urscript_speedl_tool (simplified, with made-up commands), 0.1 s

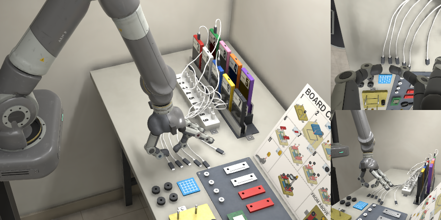R 26 1197 1127, 15 99 -8, 90 -10 42, 15, tips 0 -20 158, 30 124 157, 0 18 160, -30 125 157. Base. Camera 1251, 0 67 74, 100 -1 0

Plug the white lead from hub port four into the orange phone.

speedl(in_tool([0.004, -0.004, 0.016, 0.00, 0.00, 0.00]), a=5)
rq_move(230)
set_thumb([0.000, 0.000, 0.000])
set_index([0.000, 0.000, 0.000])
set_middle([0.000, 0.000, 0.000])
set_ring([0.000, 0.000, 0.000])
set_base([0.000, 0.000, 0.00])
